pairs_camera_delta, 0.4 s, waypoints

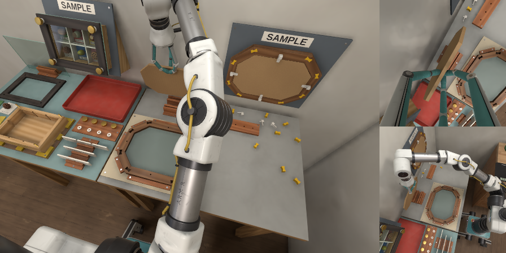R -82 -227 743, 4 42 91, -25 88 -39, 3, tips 0 -13 198, 5 4 199, -3 4 200. Base. Camera 1583, 1 -55 -84

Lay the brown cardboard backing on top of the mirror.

position x=-30 y=+132 z=-87 rotation rx=-4.3 ry=-1.1 rz=+0.7 grip=+18 thumb thumb_x=+0 thumb_y=+19 thumb_z=-7 index index_x=-23 index_y=-14 index_z=-12 middle middle_x=+24 middle_y=-17 middle_z=-14 | base forward=+0 left=+0 turn_left=+0.0
